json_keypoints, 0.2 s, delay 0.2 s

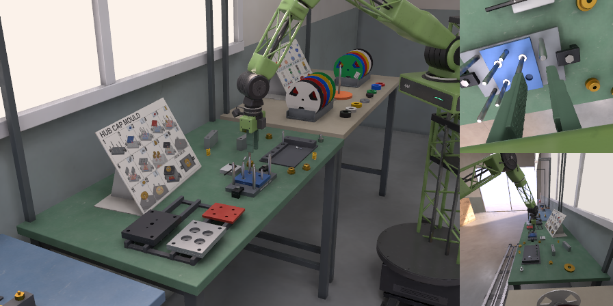R 940 124 106, 0 0 -100, -72 -70 0, 26. Base. Camera 1512 1757 788, -27 -89 -37, -96 29 -2
{"arm": {"points": [939.2, 124.5, 225.8, 956.0, 140.2, 105.8, 923.1, 108.4, 105.8]}, "base": [0.0, 0.0, 0.000]}

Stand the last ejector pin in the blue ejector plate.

{"arm": {"points": [873.0, 51.1, 241.3, 889.6, 66.8, 121.3, 856.7, 35.0, 121.3]}, "base": [-0.1, -0.1, 0.000]}
